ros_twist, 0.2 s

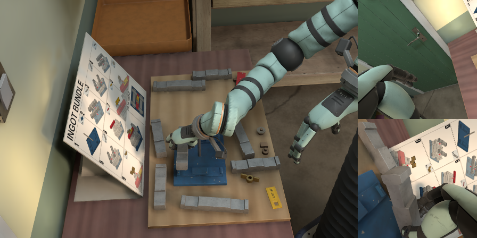R 534 -390 75, -15 -32 -94, 83 -55 5, 25, tips 13 21 105, 18 58 105, 3 59 105. L 469 -36 402, 0 0 -100, -100 0 0, 81, tips 13 10 103, 18 -89 104, 3 -90 105. Base. Camera 885 228 962, -33 -59 -74, -84 54 -5

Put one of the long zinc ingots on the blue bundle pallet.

right_twist: {linear: {x: -0.007, y: 0.000, z: -0.050}, angular: {x: 0.00, y: 0.00, z: 0.00}}
right_gripper: {position: 0.010}
right_thumb: {thumb_x: 0.000, thumb_y: 0.000, thumb_z: 0.000}
right_index: {index_x: 0.000, index_y: 0.000, index_z: 0.000}
right_middle: {middle_x: 0.000, middle_y: 0.000, middle_z: 0.000}
left_twist: {linear: {x: 0.000, y: 0.000, z: 0.000}, angular: {x: 0.00, y: 0.00, z: 0.00}}
left_gripper: {position: 0.081}
left_thumb: {thumb_x: 0.000, thumb_y: 0.000, thumb_z: 0.000}
left_index: {index_x: 0.000, index_y: 0.000, index_z: 0.000}
left_middle: {middle_x: 0.000, middle_y: 0.000, middle_z: 0.000}
cmd_vel: {linear: {x: 0.000, y: 0.000}, angular: {z: 0.00}}
